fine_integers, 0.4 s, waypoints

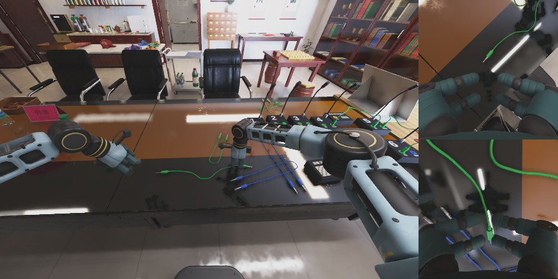R 558 -134 30, 0 0 -100, 99 -15 0, 11, tips 19 -16 107, 19 12 104, -19 13 104, -19 -12 104. L 463 281 164, 31 -29 -91, -68 -73 0, 25, tips 19 20 109, 19 -21 109, -19 -20 109, -19 21 109. Base. Head 0 44. Camera 136 1 597, 72 -1 -69, -1 -100 0
55766,-13447,3045,23768,20491,28,1144,1857,-1566,10659,1857,1198,10386,-1857,1250,10379,-1857,-1189,10394,46325,28056,16384,27187,-10722,6037,2455,1858,2024,10875,1857,-2051,10876,-1857,-1998,10889,-1857,2050,10917,0,0,0,-77,7597

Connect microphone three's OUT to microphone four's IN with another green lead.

55766,-13459,3054,23774,20491,32,2403,1857,-2042,10910,1857,1964,10877,-1857,1970,10872,-1857,-1970,10886,50382,20873,10759,25356,-16965,2047,2464,1858,2010,10868,1857,-2107,10926,-1857,-2065,10953,-1857,2067,10921,2,-10,0,-80,7597
